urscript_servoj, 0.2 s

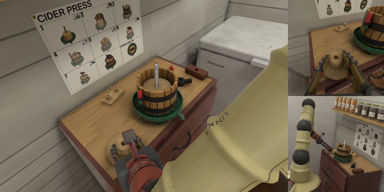R joints -44 21 18 104 -70 59 -45, 590 231 49, 61 -53 -59, -64 -76 1, 44. Torso joints 73. Camera 405 435 493, 33 -65 -69, -92 -39 -7
servoj([-0.7681, 0.3726, 0.3119, 1.8118, -1.2260, 1.0268, -0.7808])
rq_move(170)
set_torso([0.073])

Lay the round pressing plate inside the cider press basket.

servoj([-0.7669, 0.3509, 0.3010, 1.8181, -1.2129, 1.0343, -0.8065])
rq_move(194)
